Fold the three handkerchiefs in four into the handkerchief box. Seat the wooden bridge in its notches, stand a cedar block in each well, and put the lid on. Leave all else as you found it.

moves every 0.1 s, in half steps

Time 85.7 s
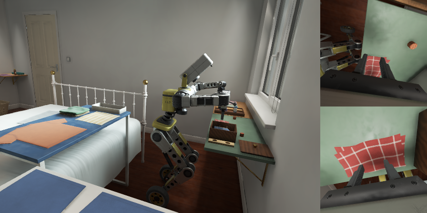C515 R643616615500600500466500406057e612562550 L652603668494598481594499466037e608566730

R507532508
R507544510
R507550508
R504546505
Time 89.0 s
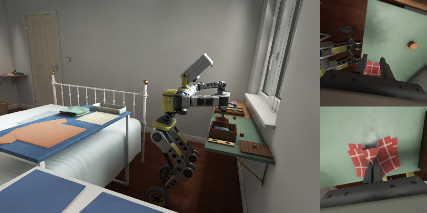C515 R644619616500600500465500406003e612562551 L652603668494598481594500466037e608566730

R491400471500542500500
R488400462498554501500
R486404454499558502500e481442466
R489422443501558502500e478450455
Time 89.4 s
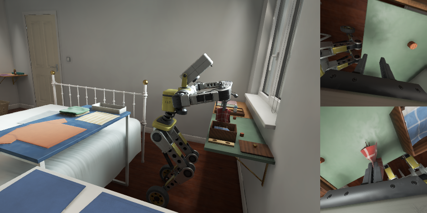C515 R642594608500600500432500426003e609550545 L652603668493598481594500466037e608566730

R495442428500560500500
R500466412500560500500
R503486401498558501500
R503498394498558501500
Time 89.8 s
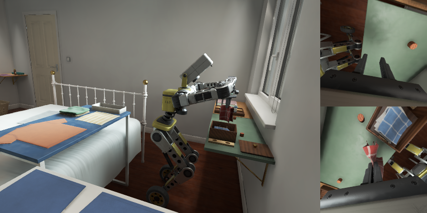C515 R641586590500600500407500463003e603545530 L652603668493598481594500466037e608566730

R504498392500560500500
R504498392500560500500
R505500394500558500500
R505500402498552501500
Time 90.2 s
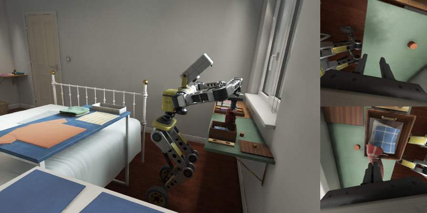C515 R642586566501600500400501508003e594546514 L652603668494598481594499466037e608566730

R505498413499546502500
R503498434500536500500
R502500458500524500500
R500500481
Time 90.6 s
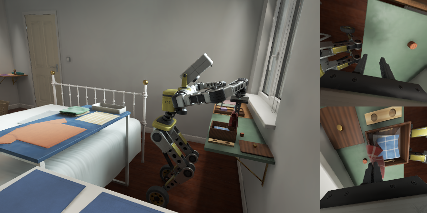C515 R642585551500600500406500535003e588547507 L652603668494598481594499466037e608566730

hold
R500500500
hold
hold
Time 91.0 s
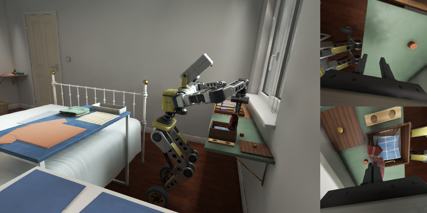C515 R642585550500600500407500536003e587547507 L652603668494598481594499466037e608566730

hold
hold
R498518499 L520500496504508499503
R493540496 L544502495505520496506
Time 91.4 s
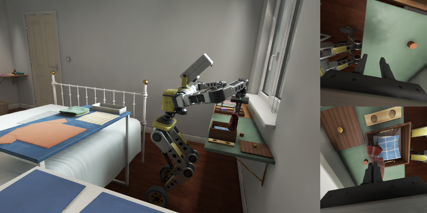C515 R642587550500600500407500536003e587547506 L653603668494598482593499463040e610565729

R480562498500502500500e485520479 L570502491509530495500e551458468
R466574504 L589500489510540493504e563448453
R450572515 L605498489512546490500e570452441
R437566526 L614504488513550488503e571462432
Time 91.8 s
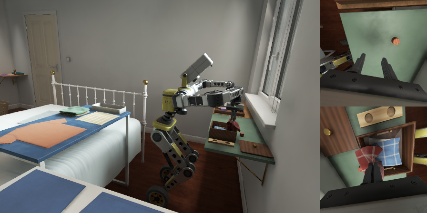C515 R635602551500600500407500537003e584552501 L672603665494599491579499439047e623556719

R432564531 L612514489513550488500e566474429
R436562530 L597530489512546490500e555488435
R449556524 L563558493508528493500
R462550518500500500505 L526576496
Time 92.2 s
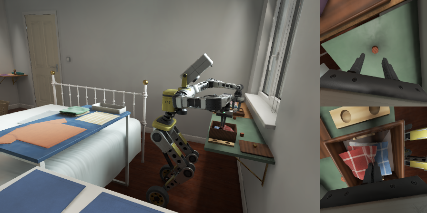C515 R623614557500600500407500536003e581558498 L691608663499600500557500418050e635553706

R474542512 L506568500
R481532508501500502508 L500546500
R480496508 L500524500
R474460510
